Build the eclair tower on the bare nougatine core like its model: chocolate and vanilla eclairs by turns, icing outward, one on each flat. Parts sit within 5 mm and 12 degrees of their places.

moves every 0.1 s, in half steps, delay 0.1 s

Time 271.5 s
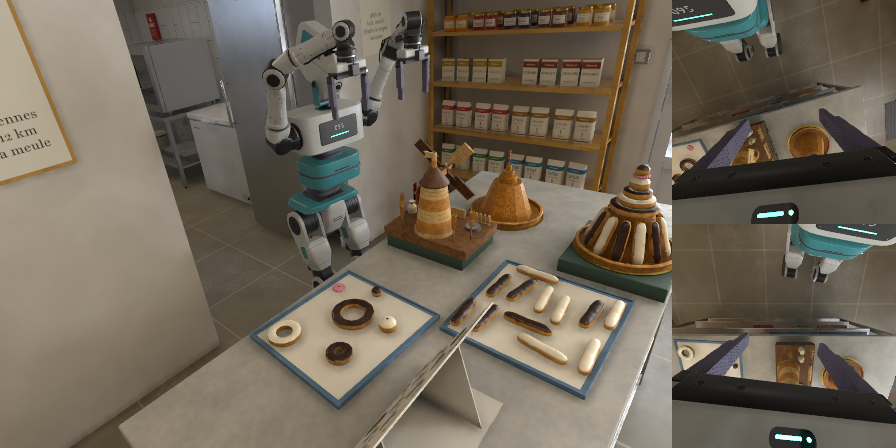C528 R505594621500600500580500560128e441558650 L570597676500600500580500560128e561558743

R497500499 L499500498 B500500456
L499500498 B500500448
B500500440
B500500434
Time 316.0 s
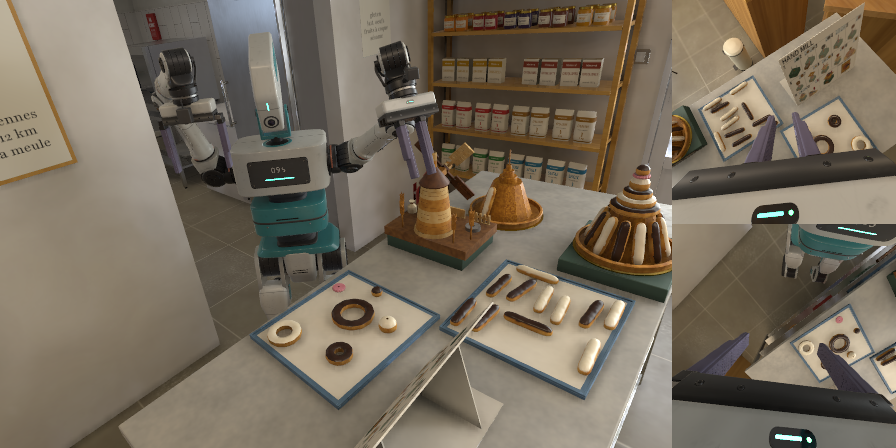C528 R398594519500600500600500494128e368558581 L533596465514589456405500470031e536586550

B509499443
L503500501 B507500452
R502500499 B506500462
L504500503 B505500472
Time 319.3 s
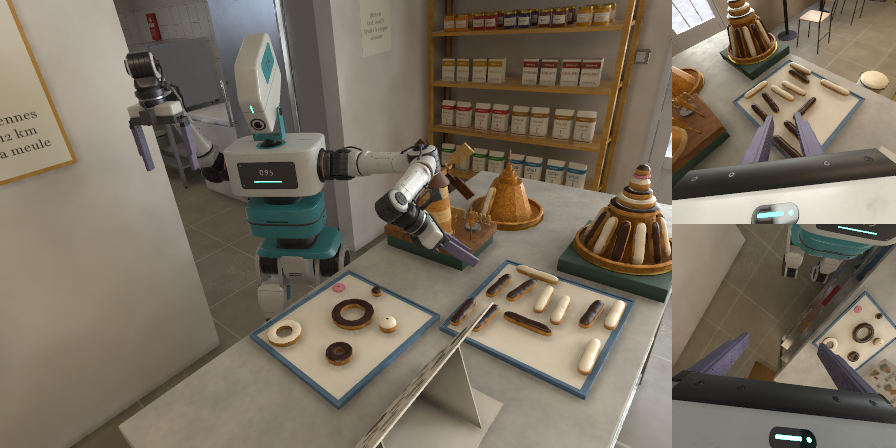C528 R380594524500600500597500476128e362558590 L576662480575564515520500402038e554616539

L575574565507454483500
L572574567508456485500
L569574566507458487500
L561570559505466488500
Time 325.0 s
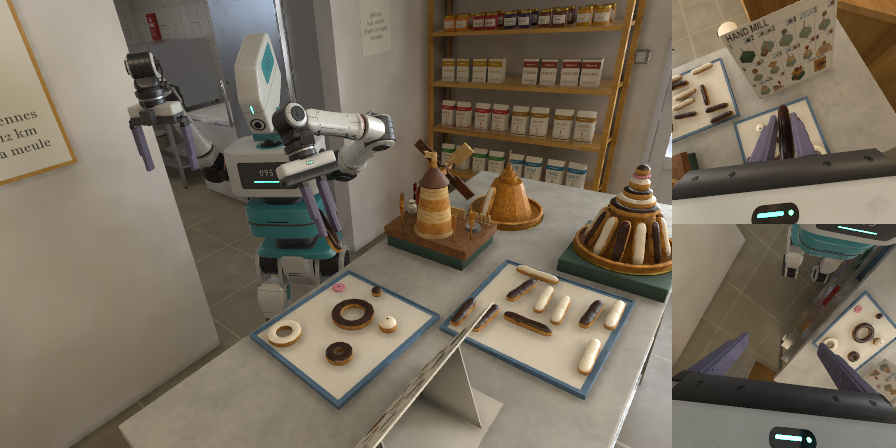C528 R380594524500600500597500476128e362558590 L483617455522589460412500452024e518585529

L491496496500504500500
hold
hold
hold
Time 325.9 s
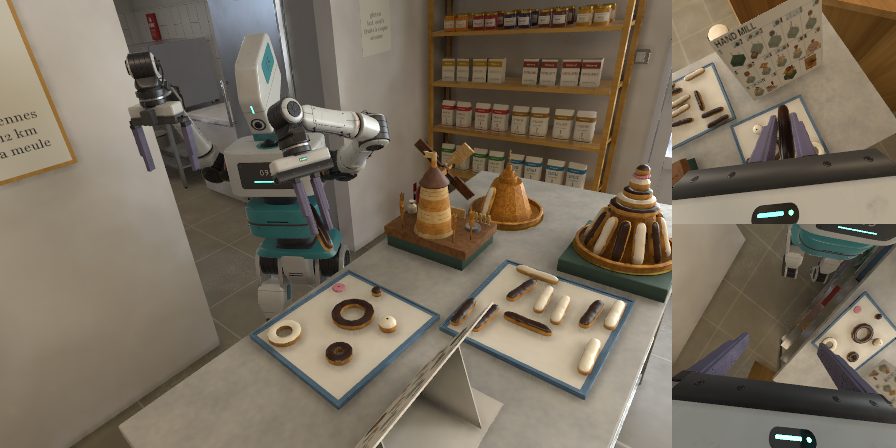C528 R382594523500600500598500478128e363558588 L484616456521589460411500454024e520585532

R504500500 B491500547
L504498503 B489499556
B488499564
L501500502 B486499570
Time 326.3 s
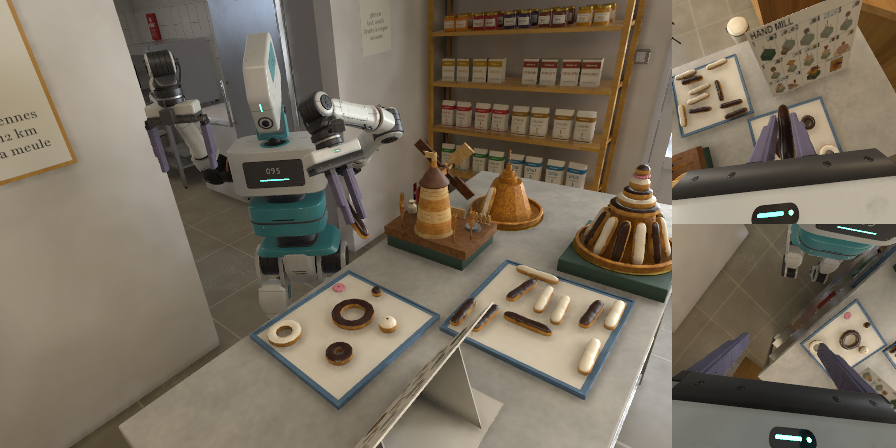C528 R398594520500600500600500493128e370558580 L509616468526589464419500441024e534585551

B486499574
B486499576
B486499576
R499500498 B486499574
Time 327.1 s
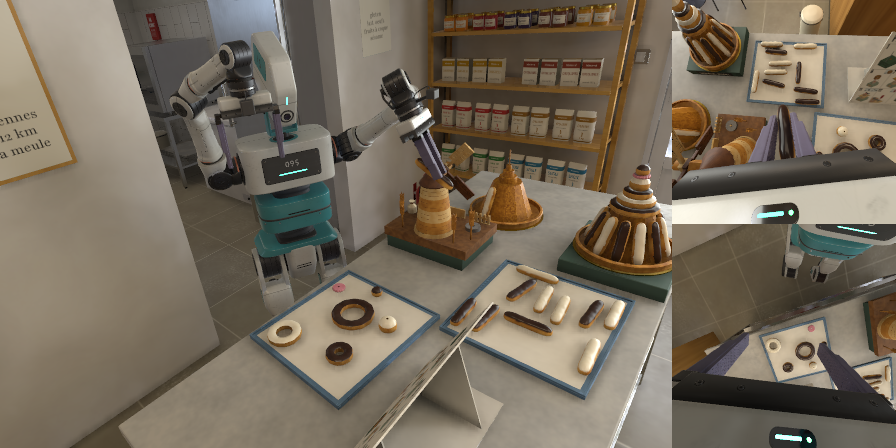C528 R443594523500600500594500535128e392558566 L565616522539589478451500413024e553585607

L499500498 B493500534
R497500499 B495500523
L496498497 B498500511
R497500499 L497500495
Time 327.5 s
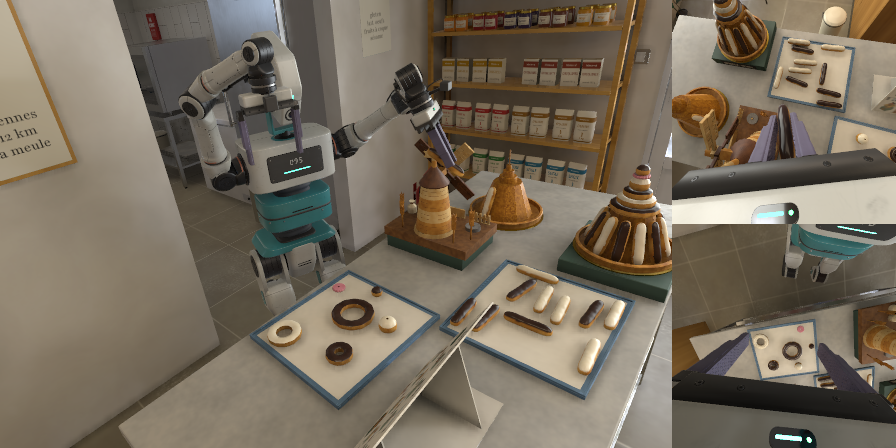C528 R452594526500600500590500544128e396558564 L574616537541589482460500408024e554585618

hold
hold
hold
hold
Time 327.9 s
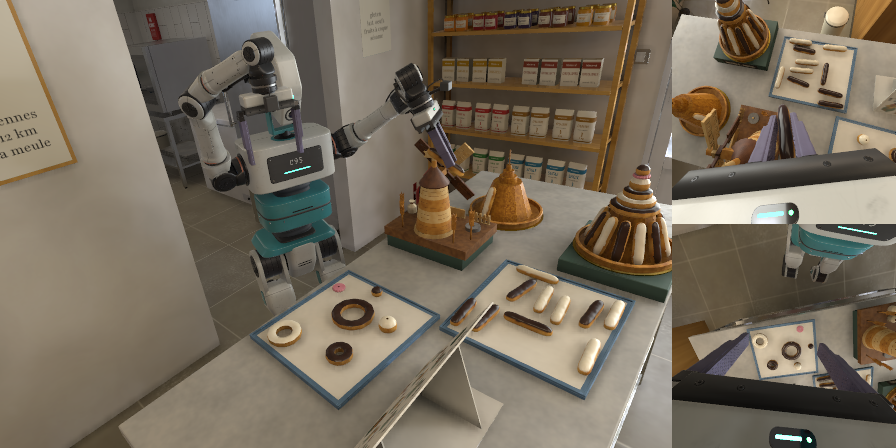C528 R452594526500600500590500544128e395558564 L573616536541589482460500408024e554585617

hold
hold
L521490505500508500500
L543480514500516500500
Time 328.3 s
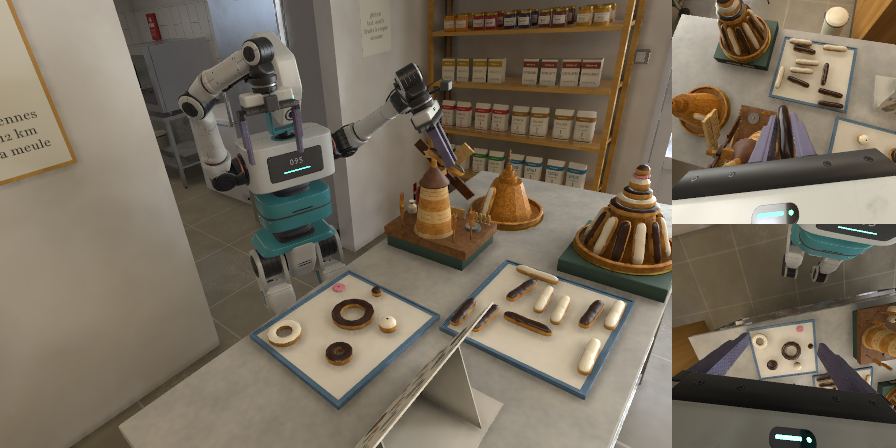C528 R452594525500600500590500544128e395558564 L575616536541589481458500409024e554585618

L565470523500522500500
L580466529500528500500
L587464535500532500500
L593464543499534498500
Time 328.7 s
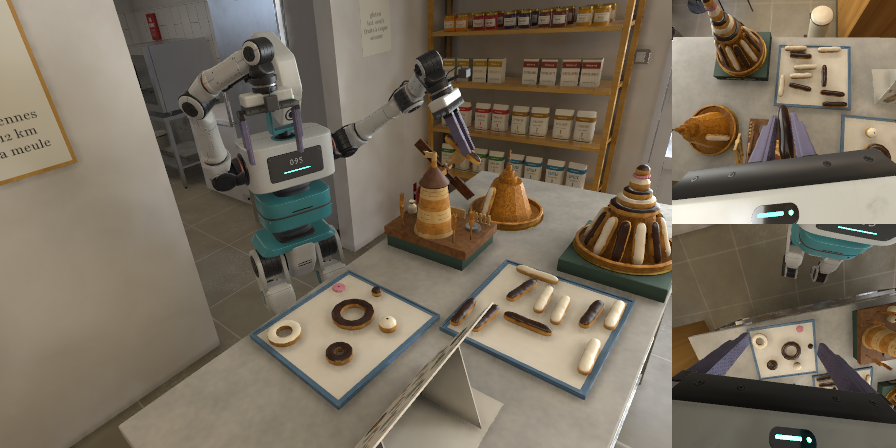C528 R452594526500600500590500544128e395558564 L591609543535590474441500420024e558586624

L596470553499534498500
L594480562499534498500
L584498574499532498500
L574518584502530499500
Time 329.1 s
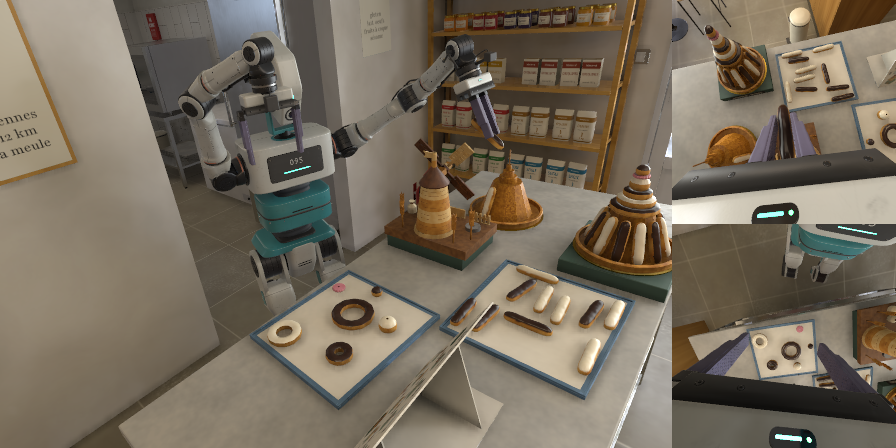C528 R452594526500600500590500544128e395558564 L611605556528589465422499437024e563589633

L556546588505532502500
L541568587509534504500
L528586578514538506500
L519596569520544508500
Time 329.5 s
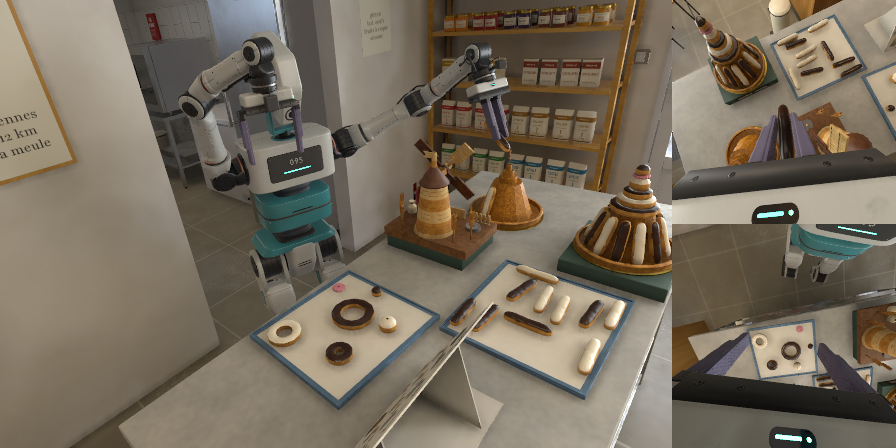C528 R452594526500600500590500544128e395558564 L621618574516592465409500459024e570598645

L516600559521550507500
L513602552523552506500
L513602547526554503500
L514600545527554500500
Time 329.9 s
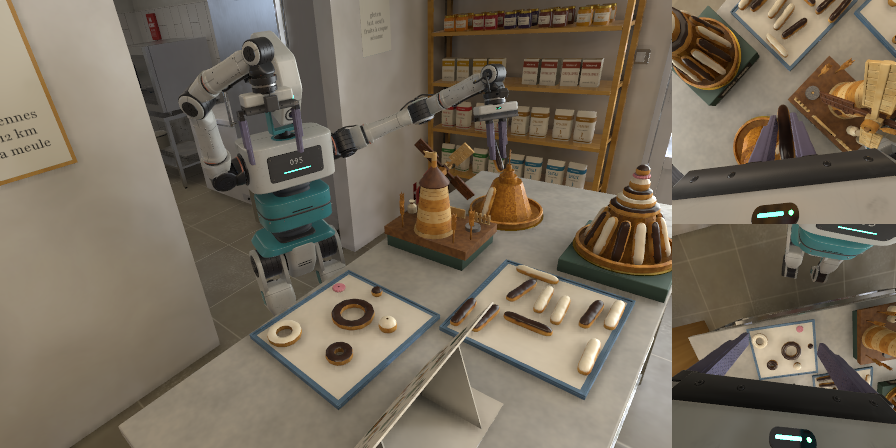C528 R452594526500600500590500544128e395558564 L624641586501598478400500497024e573606646

L516600541527554495500
L518602540526556494500e506524499
L519604538525556492500
L520604535522552491500
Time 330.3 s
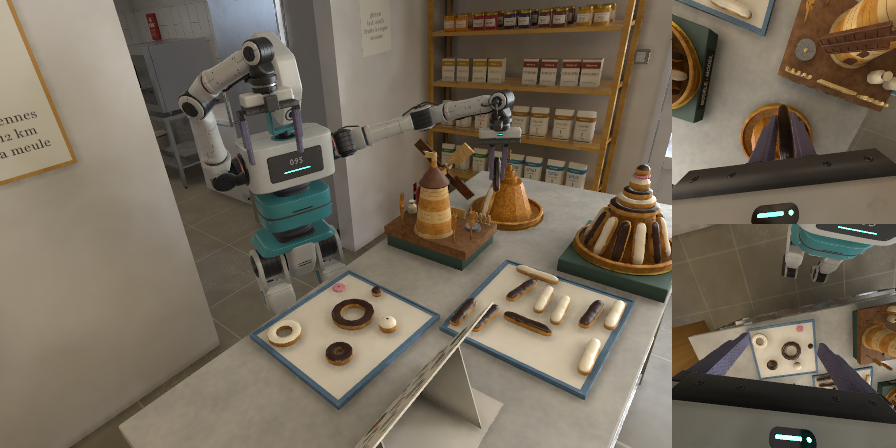C528 R452594526500600500590500544128e395558564 L628663595500600498407500538024e574612646

L521598532520544490500
L521586528515536490500
L517568521508524494500
L512550514503514496500
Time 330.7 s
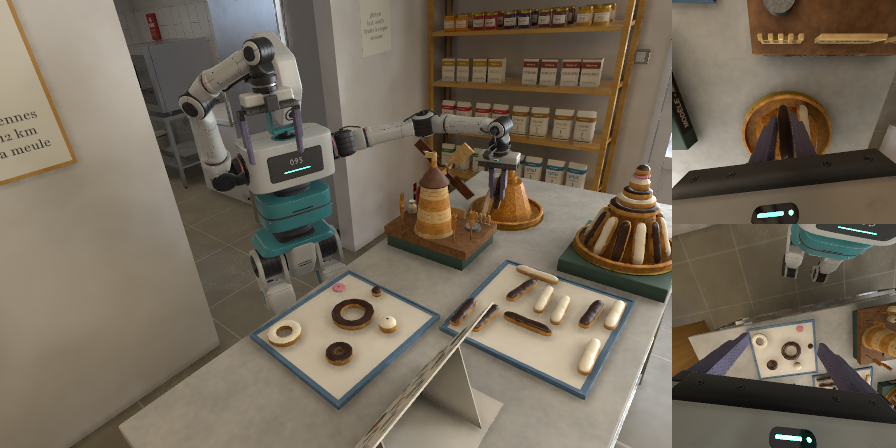C528 R452594526500600500590500544128e395558564 L632682601507599509421500562024e575619649

L506526508502506499500
hold
hold
hold
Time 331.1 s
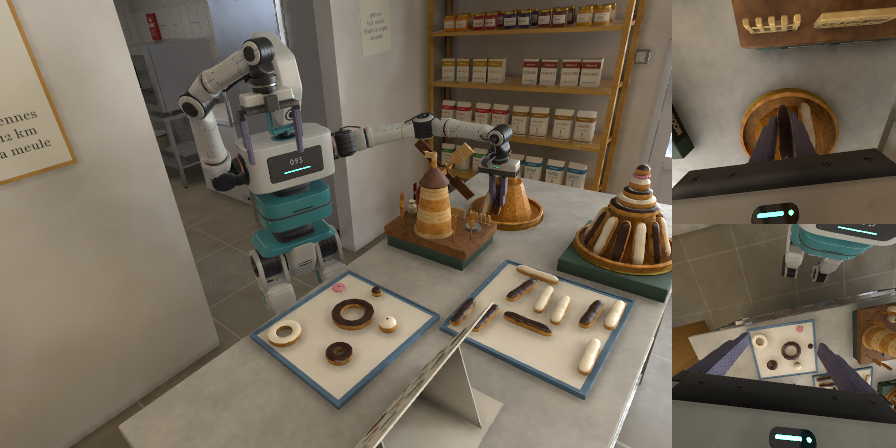C528 R452594526500600500590500544128e395558564 L633686602507599509423500564024e575620649

hold
hold
L500518500497498495500
L500534500494498492500
L503538501495498494500
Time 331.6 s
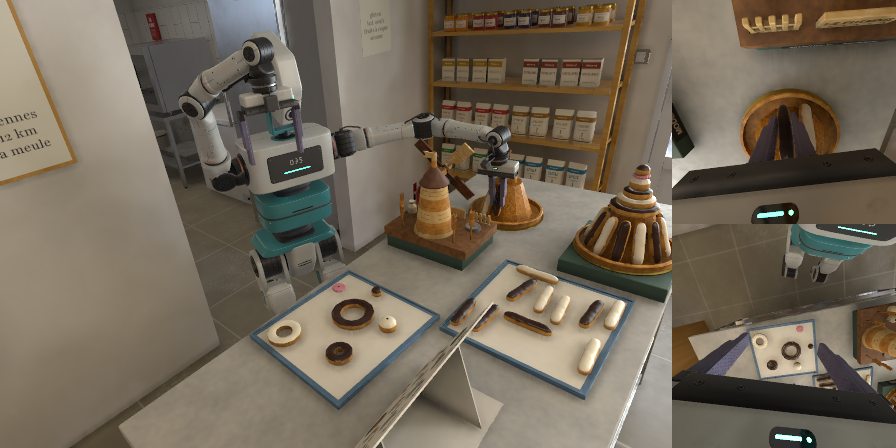C528 R452594526500600500590500544128e395558564 L633689602511599508422503563024e576622653

L504530503
L503522501
L503512501500500500510
L501506502500500500507
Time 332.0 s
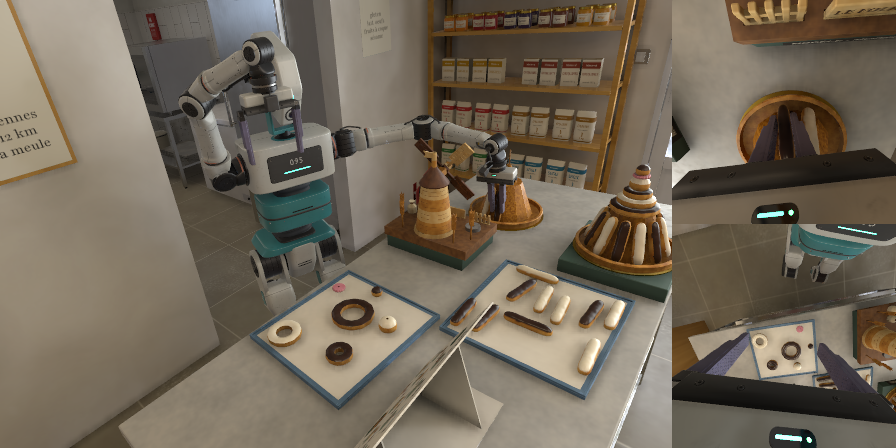C528 R452594526500600500590500544128e395558564 L634694602512599507422505562024e576623653

L501504502
hold
hold
hold
hold
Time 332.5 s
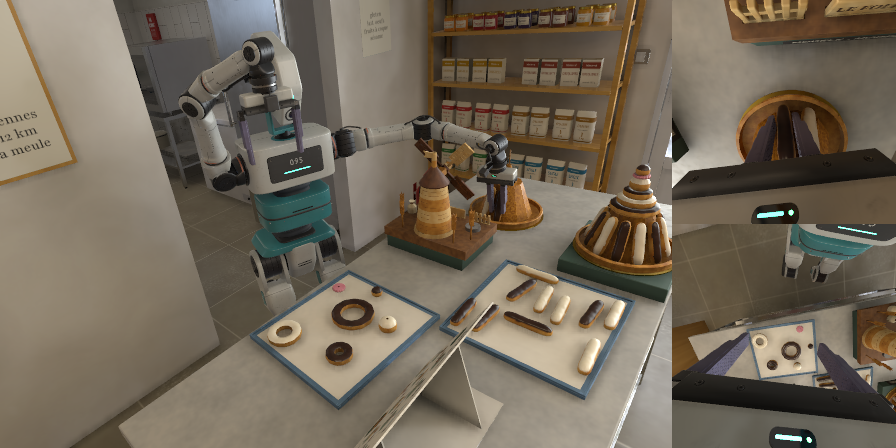C528 R452594526500600500590500544128e395558564 L634694603512599507422505562031e576623654

L494486492
L485468483498500501500
L479446477497498504500
L477428476496494509500
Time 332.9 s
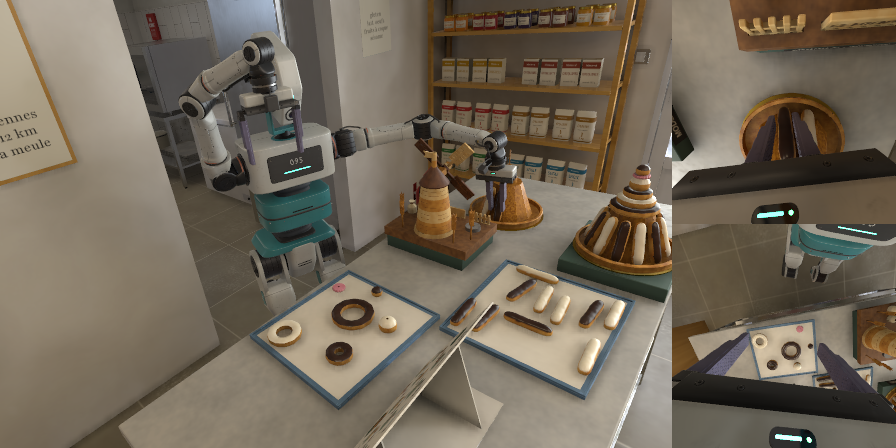C528 R452594526500600500590500544128e395558564 L631688600510599506422505562031e576621653

L484408481487480518500
L492392488474466524500
L496386496465458524500
L496386497461454520500
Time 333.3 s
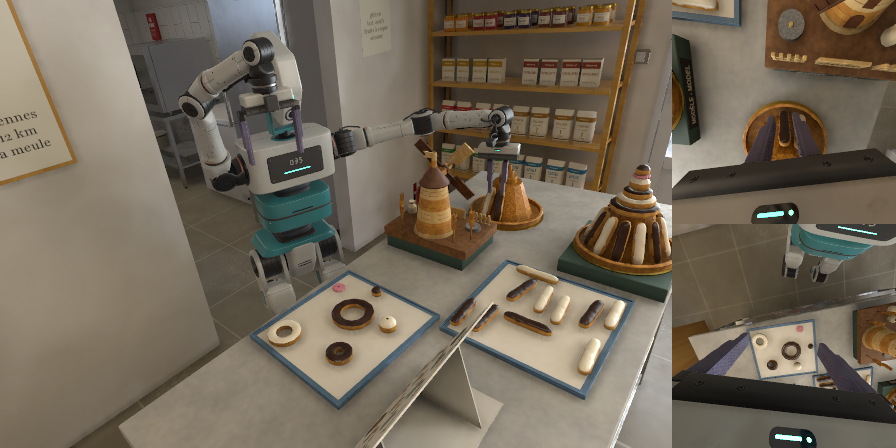C528 R452594526500600500590500544128e395558564 L629665597496599489410501543031e575616650

L498384496462452514500e493474535
L494384492464452509500e494478546
L487382487467454505500e492486551
L479384481472456503500
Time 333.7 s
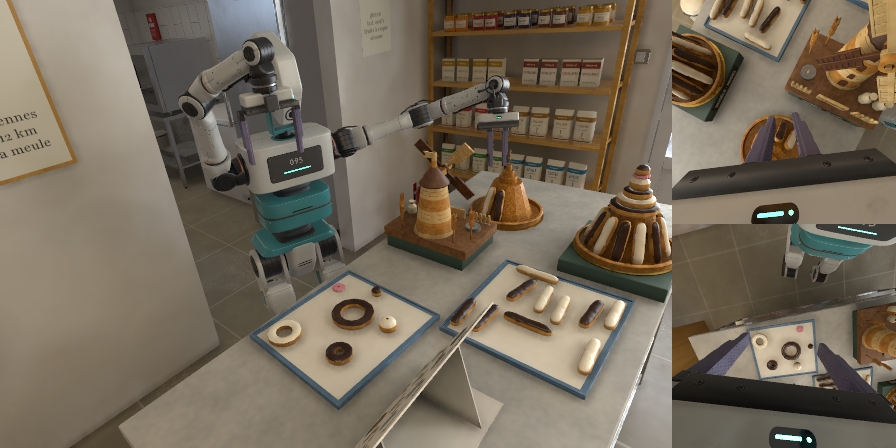C528 R452594526500600500590500544128e395558564 L627640595497592460400500508031e573611660

L469386473482460500500
L457392468491462500500
L445400458498464501500
L437410451503464501500
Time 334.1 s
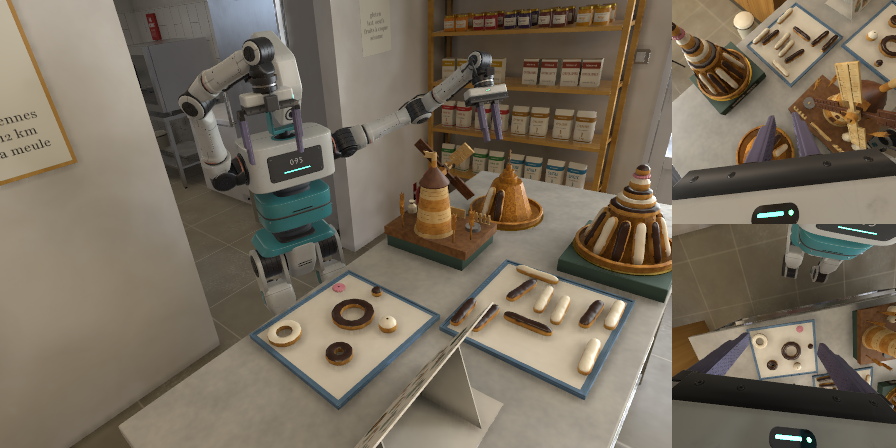C528 R452594526500600500590500544128e395558564 L618616588510588453402500479031e572606661

L429422444508466503500
L424436438512466505500
L421456428515464508500e469432424
L418474421516460510500e460430420
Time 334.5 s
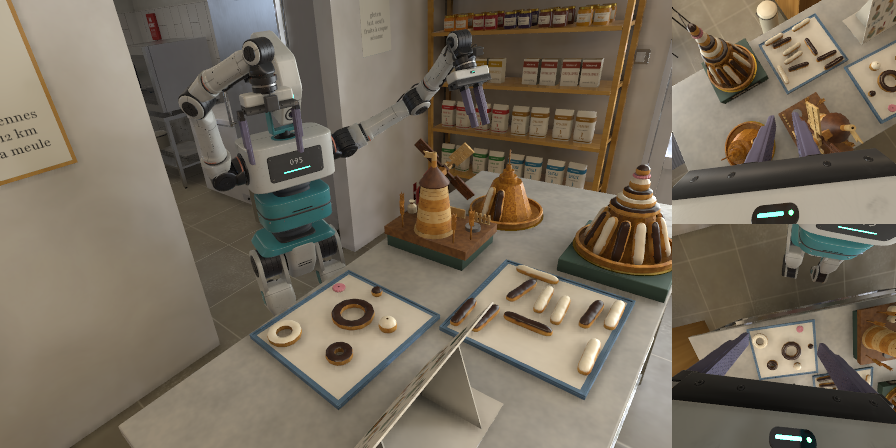C528 R452594526500600500590500544128e395558564 L602602575518592465411500454031e567592647

L419494415514456511500e453438420
L423512413512454510500e451450420
L430530414510452511500e453472416
L435542414507452510500
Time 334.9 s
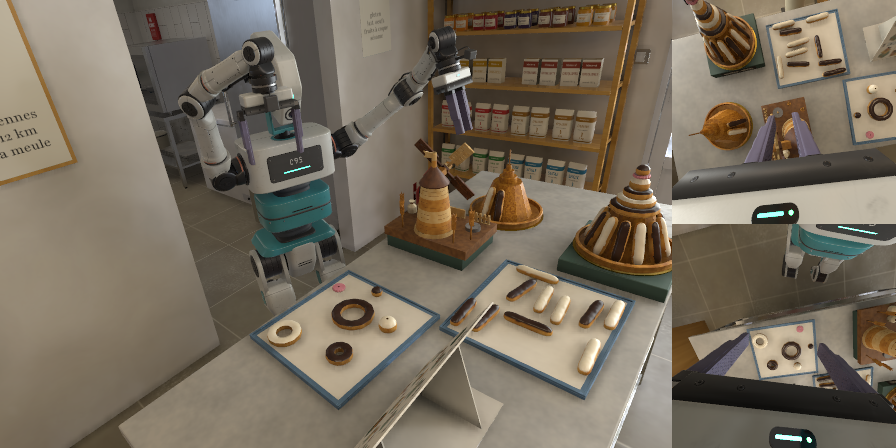C528 R452594526500600500590500544128e395558564 L585604556521596481432500426031e556581629

L441550418504454509500
L447552426504458507500
L460546442503466505500
L471536456500474504500
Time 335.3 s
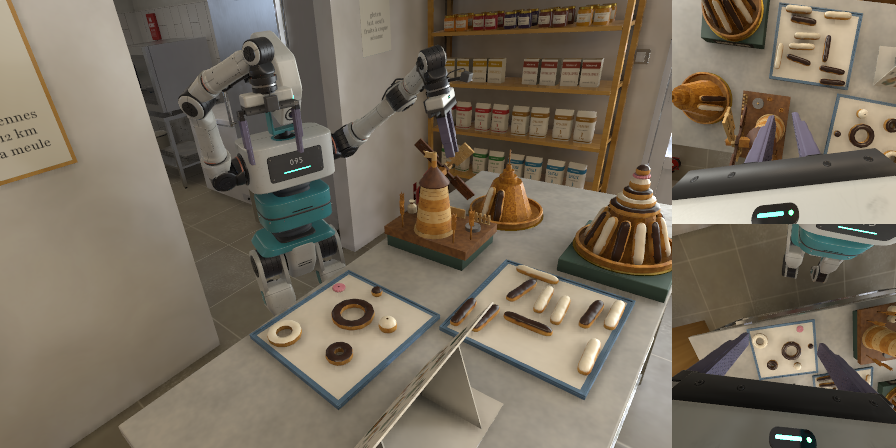C528 R452594526500600500590500544128e395558564 L573614540520598492458501409031e548583612

L486520476499486503500
hold
hold
L500498500
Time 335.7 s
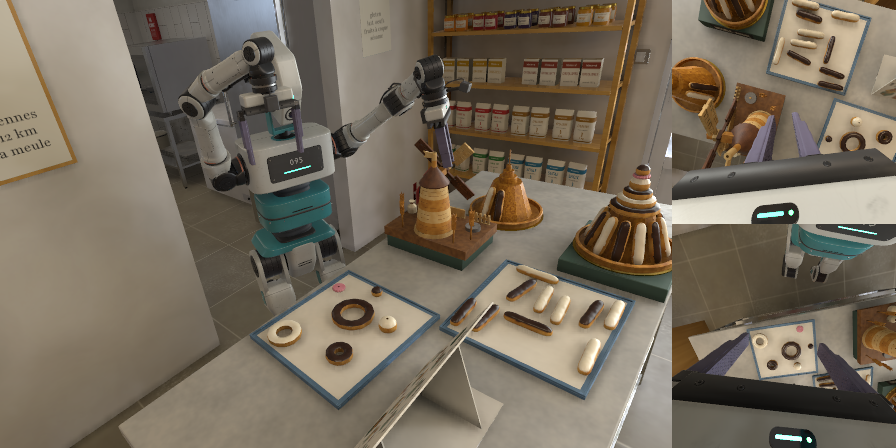C528 R452594526500600500590500544128e395558564 L571617537519598493464500407031e547584609

hold
B500500499
B501500494
B503500483
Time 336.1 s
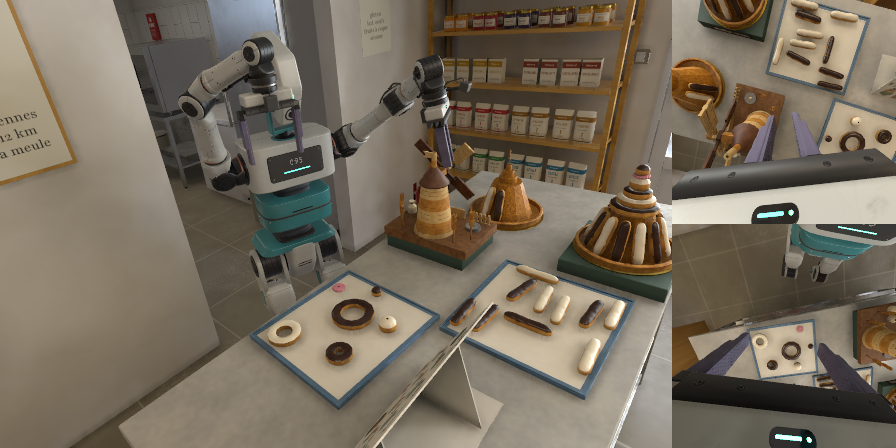C528 R451594526500600500590500543128e395558564 L571617536519598492464500407031e546584608

B506500470
L498502496 B508500459
R496500497 L497502495 B509499449
B511499440
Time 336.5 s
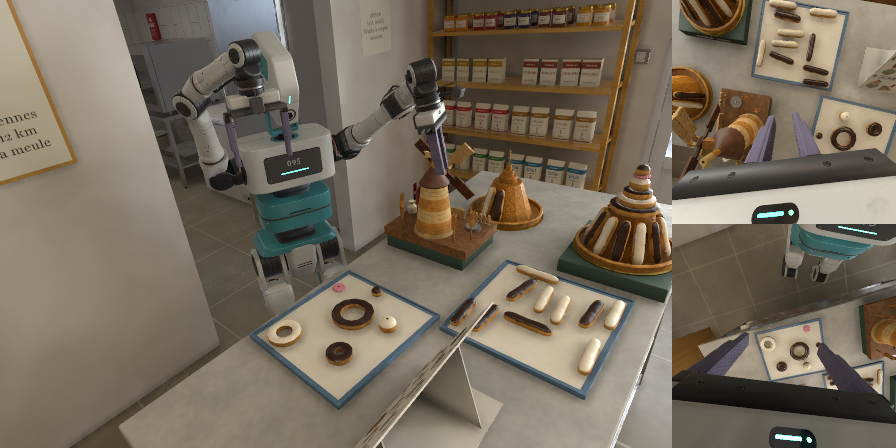C528 R439594522500600500595500533128e388558567 L559617518518598490453500412031e543584592

L497498499 B512499432
B513499427
B513499425
B514499424
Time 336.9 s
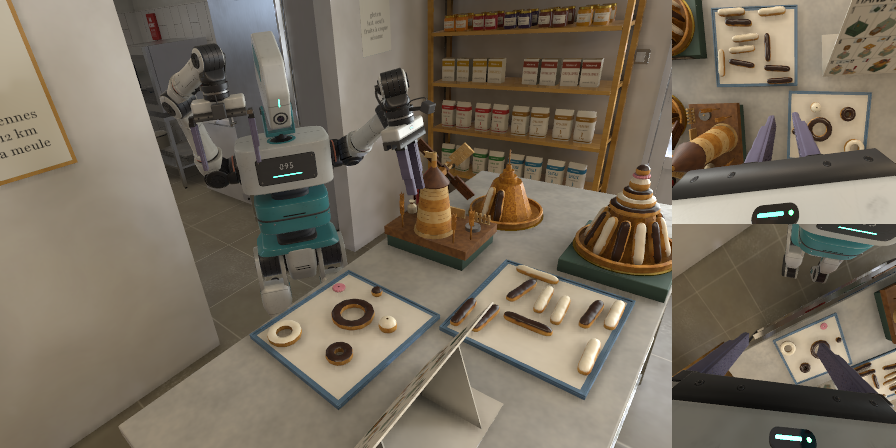C528 R416594519500600500599500511128e376558575 L533617490515598487435500424031e533584565

B514499425
B513500428
B511500433
B510499440
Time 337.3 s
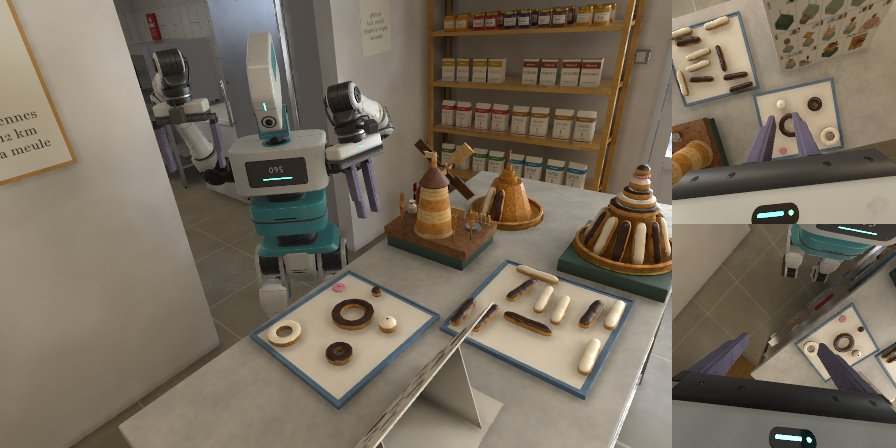C528 R394594521500600500599500489128e367558584 L501617467512598484420500440031e518584541

B509499449
B508500459
B506500471
R504500500 L504500500 B503500483
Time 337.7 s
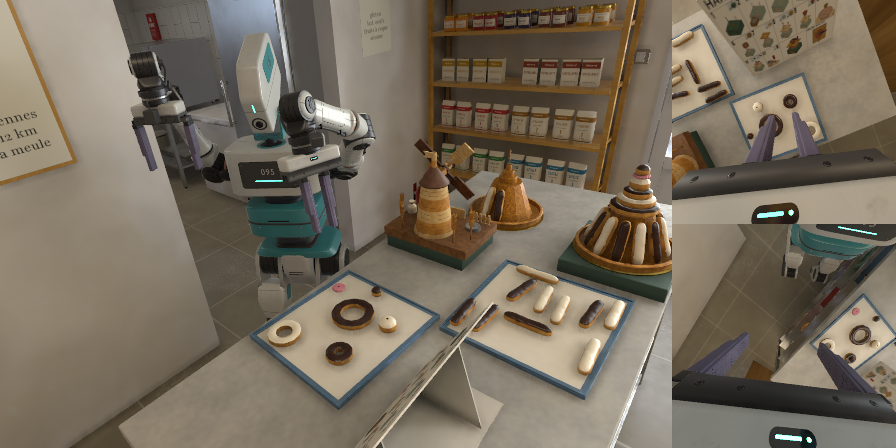C528 R380594525500600500597500477128e362558591 L480617457510598482413500451031e506584528

L505500502
R503500501
hold
hold
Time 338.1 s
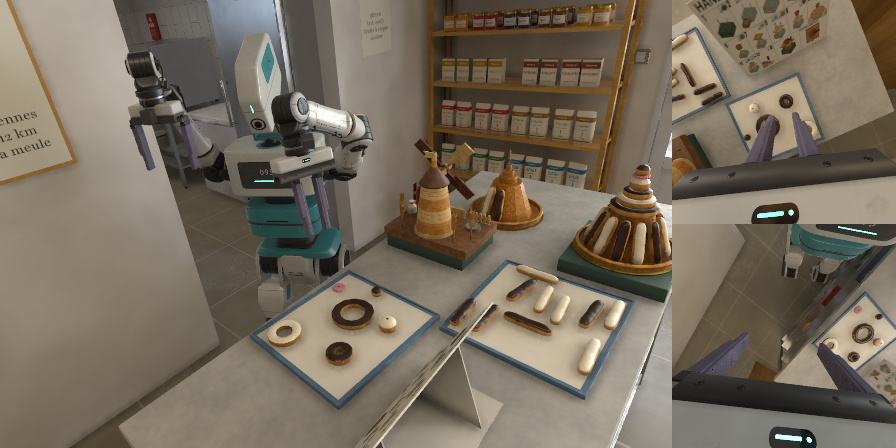C528 R380594526500600500597500476128e362558591 L479617457510598482412500452031e506584528

hold
hold
hold
L521514501500490500507
L542530503499476498500
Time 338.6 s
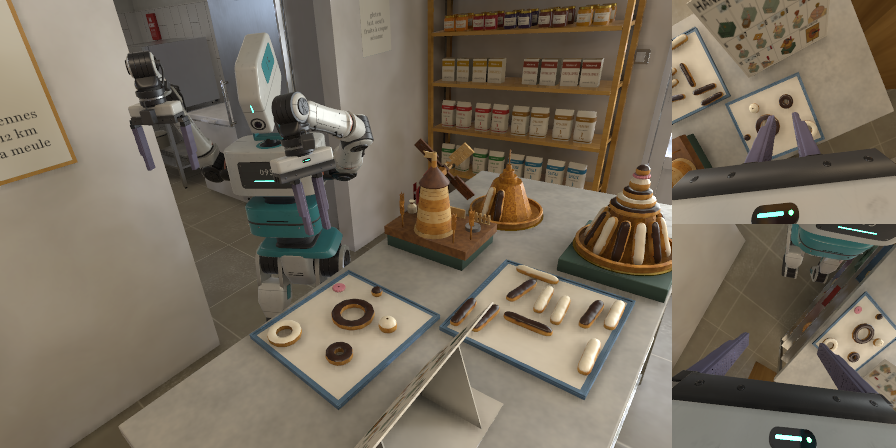C528 R380594525500600500597500476128e362558591 L479617457510598482413500451031e508584528

L564544506496466497500
L578554508496458497500
L589562511496452497500
L594570513496448496500
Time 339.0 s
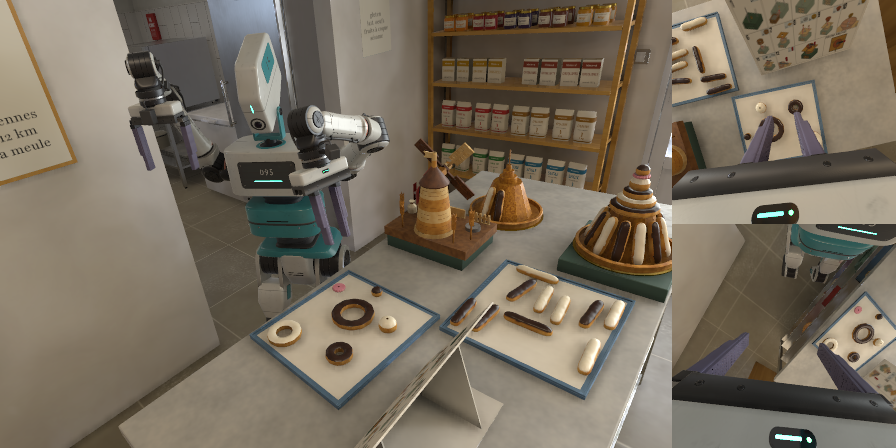C528 R380594525500600500597500476128e362558591 L494627458517597483429500429038e523589529

L595572515496446493500
L594572518496446493500
L591574521498446492500
L590576524498446492500
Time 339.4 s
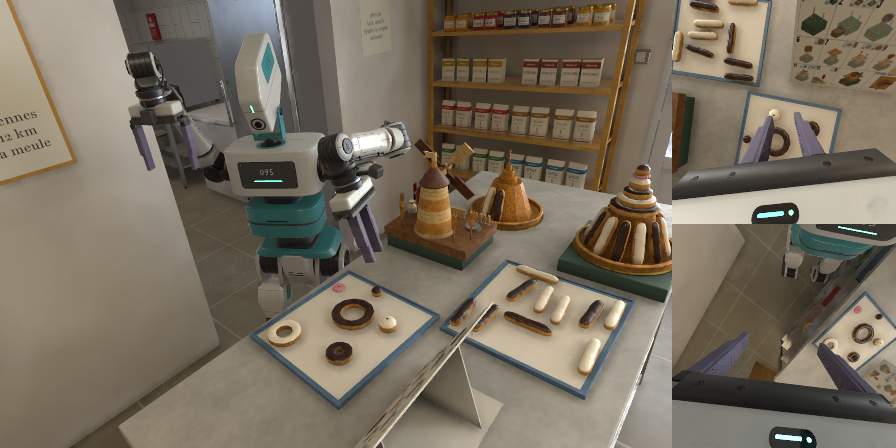C528 R380594525500600500597500476128e362558591 L514643462527596489463500407038e536596532

L589574525499446489500
L589574525499444489500e526526507
L588572528501444488500
L588570528501444488500
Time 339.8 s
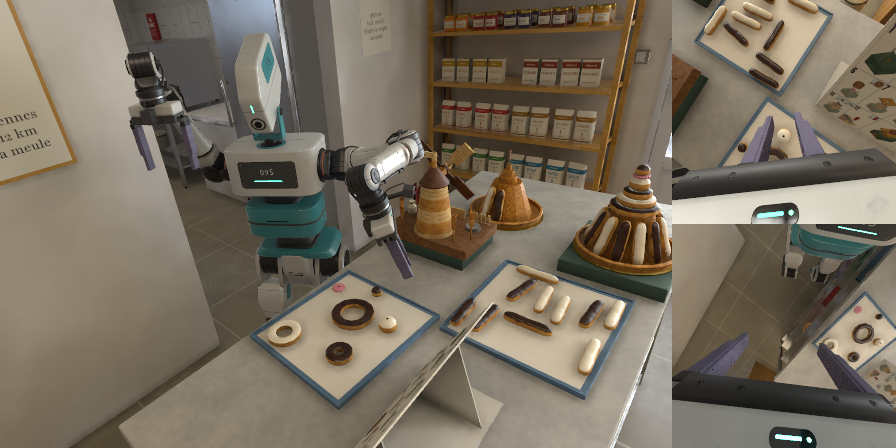C528 R380594525500600500597500476128e362558591 L534660467536593502504500400038e542602534

L589568529503442487500
L588566528504442489500
L586568528506444490500
L582570530506446490500
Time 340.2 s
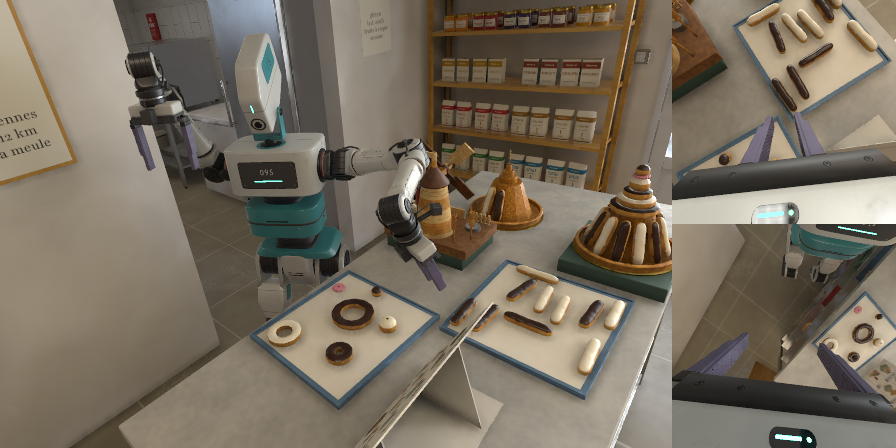C528 R380594525500600500597500476128e362558591 L553675473539590521546500411038e543610532

L573566528504454491500
L560562526502464495500
L542552521501478497500
L529540517501490497500
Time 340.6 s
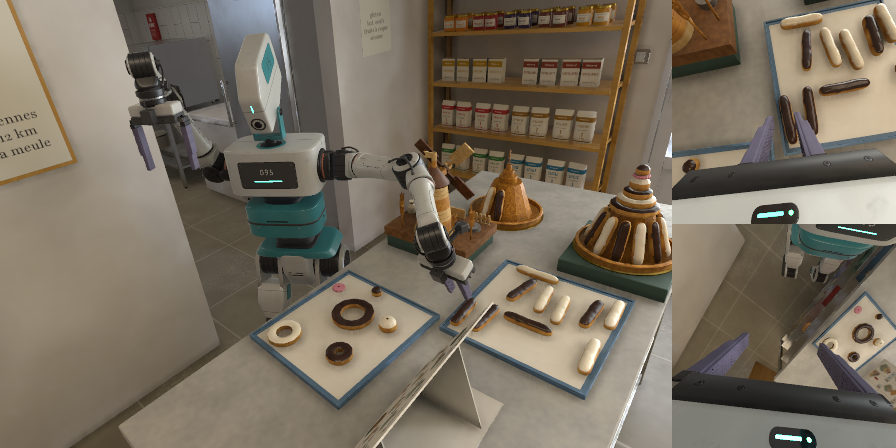C528 R380594525500600500597500476128e362558591 L568689479534587536572500431038e543618529

L513522509
hold
hold
hold
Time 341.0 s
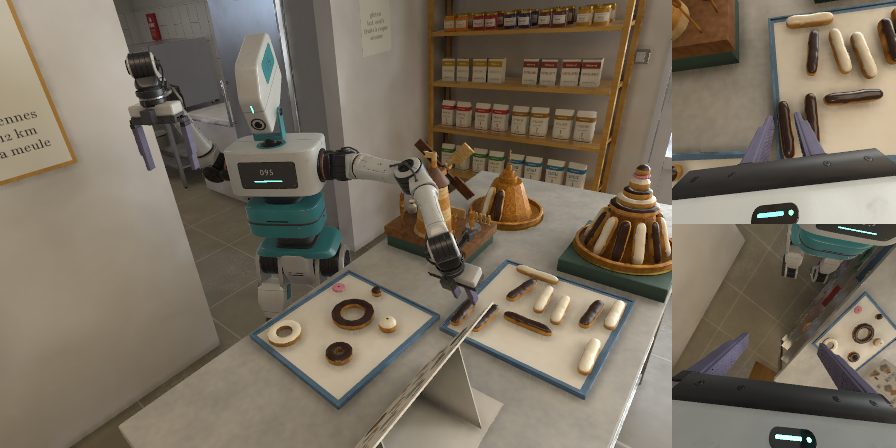C528 R380594525500600500597500476128e362558591 L571693481534586537574500433038e543620530

L500500500
hold
hold
L504518507
L507534514500500500496
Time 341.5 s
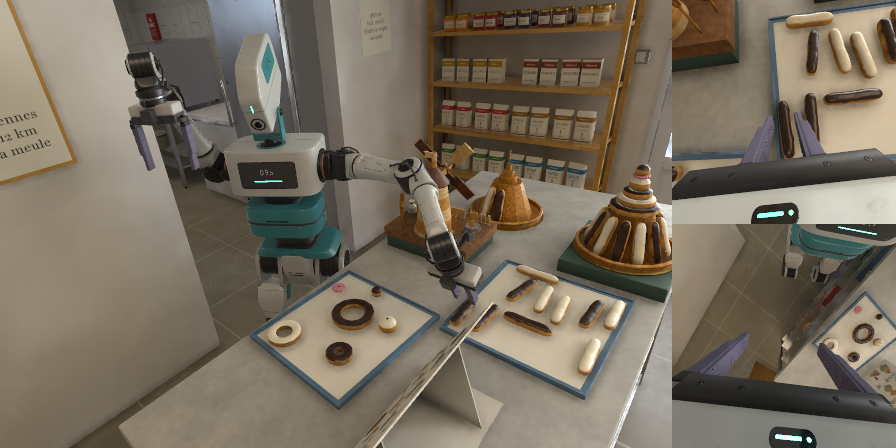C528 R380594525500600500597500476128e362558591 L571695482534587537574500432038e544620530

L509536513
L505530506
L502520504500500500496
L500512500
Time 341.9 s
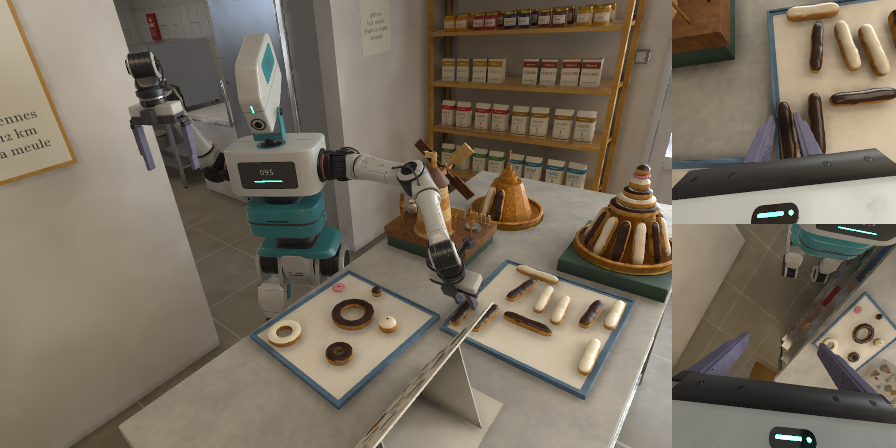C528 R380594525500600500597500476128e362558591 L572701483534586537574500432030e546622531

L501508502501500502496
L500504500
L500502500500500500496
hold
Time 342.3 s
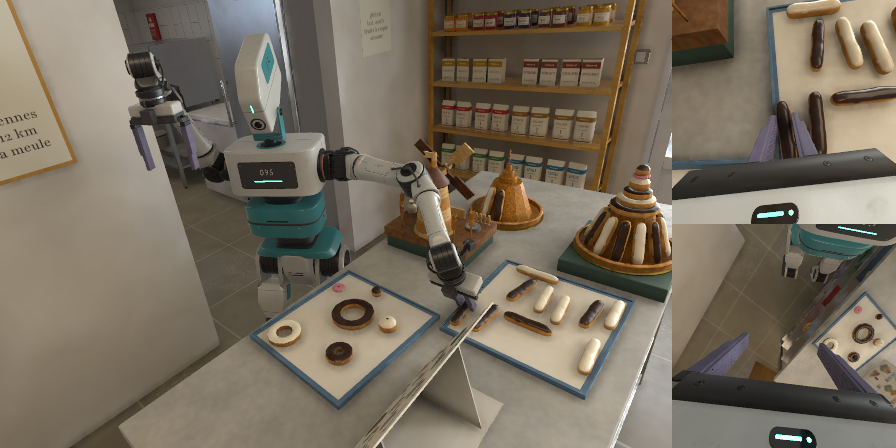C528 R380594525500600500597500476128e362558591 L572702484534587537574500432026e545623531

L500502500500500500496
hold
L500498500500500500496
L500484500
L500462500
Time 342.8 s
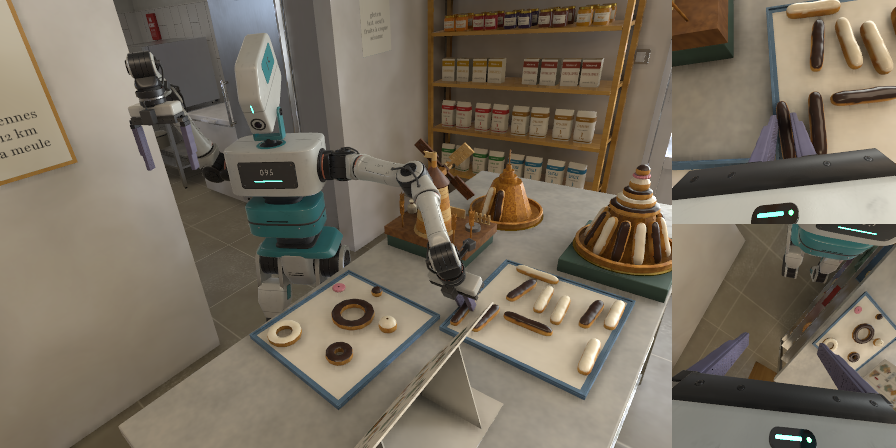C528 R380594525500600500597500476128e362558591 L572701484534586537574500432024e546622531

L490440498498500501496
L478422496497500504500
L453408490494502505500
L428402485491502509500
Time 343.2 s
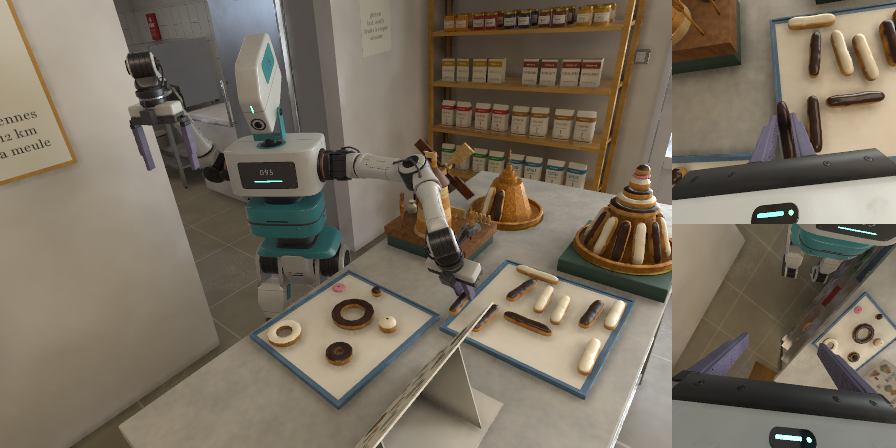C528 R380594525500600500597500476128e362558591 L569687483532588535574500432023e548615534

L413402483489504510500
L411406482490504512500
L408408481490504512500
L406408482488504513500
